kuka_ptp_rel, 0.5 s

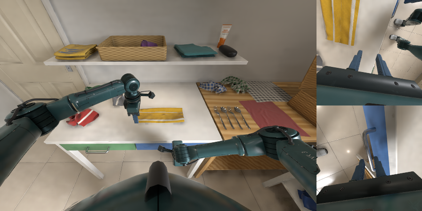R joints 58 30 -109 104 -157 68 9, 398 -95 773, 44 0 -90, 90 1 44, 26. L joints 70 27 -76 87 72 -93 -32, 500 112 956, 0 0 -100, -100 -2 0, 40. Torso joints 470. Base. Head 0 43. Camera 112 0 1403, 73 0 -68, 0 -100 0

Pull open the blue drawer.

R: PTP_REL {A1 -0.38, A2 -0.87, A3 0.21, A4 -3.25, A5 2.27, A6 -2.32, A7 -1.81}
